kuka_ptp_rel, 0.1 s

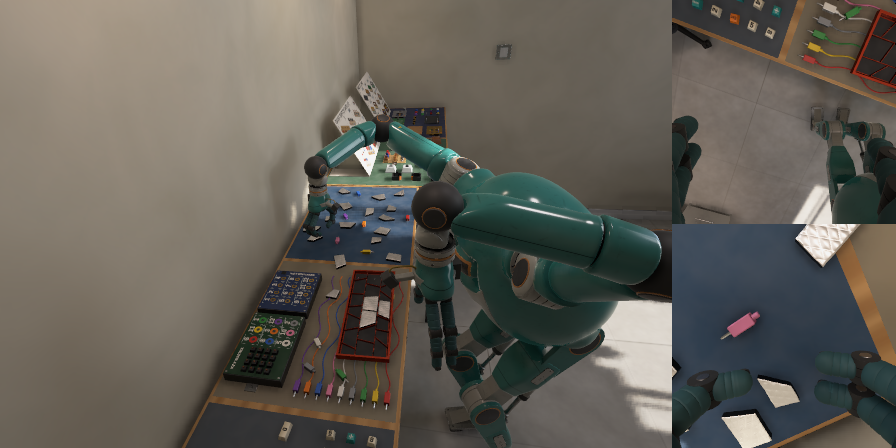R joints 134 83 -104 100 108 -79 -5, 531 -298 57, 0 2 -100, 70 72 1, 42, tips 0 -31 130, 12 29 131, -12 29 131. L joints 51 135 0 104 -44 99 -66, 368 378 265, 0 0 -100, 0 -100 0, 126, tips 0 75 145, 12 -74 147, -12 -74 147. Torso joints 348. Base. Camera 535 865 786, -4 -85 -52, -99 9 -8

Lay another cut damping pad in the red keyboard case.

R: PTP_REL {A1 -2.12, A2 0.51, A3 0.73, A4 -4.44, A5 0.13, A6 -0.37, A7 -9.21}
R: GRIP(42.5)
L: PTP_REL {A1 -0.06, A2 0.02, A3 0.04, A4 0.00, A5 0.01, A6 -0.02, A7 0.01}
